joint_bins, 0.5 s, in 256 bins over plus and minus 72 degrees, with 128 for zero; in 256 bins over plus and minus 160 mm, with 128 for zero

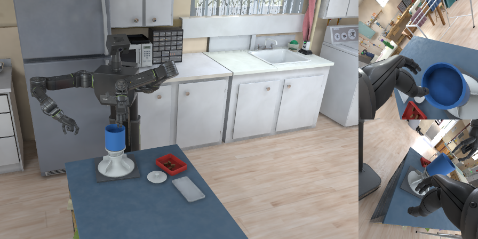R joints 97 48 -97 91 127 -70 -64, 505 -151 203, 0 0 -100, -17 98 0, 44, tips 13 11 105, 20 68 105, 6 68 105, -8 33 56, -18 33 50. L joints 136 36 -124 112 84 -70 87, 525 146 305, 0 0 -100, -97 -25 0, 46, tips 13 -11 105, 20 -69 105, 5 -69 105, -8 -33 55, -18 -33 50. Torso joints 764. Base. Camera 2196 638 1202, -89 -9 -45, -12 99 4

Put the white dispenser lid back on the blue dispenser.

128 128 128 128 128 128 128 139 128 128 128 128 128 128 128 128 128 128 128 128 128 128 128 105 158 127 126 102 142 106 152 128 128 128 128 128 128 128 128 128 128 128 128 128 128 128 127 128 128 128
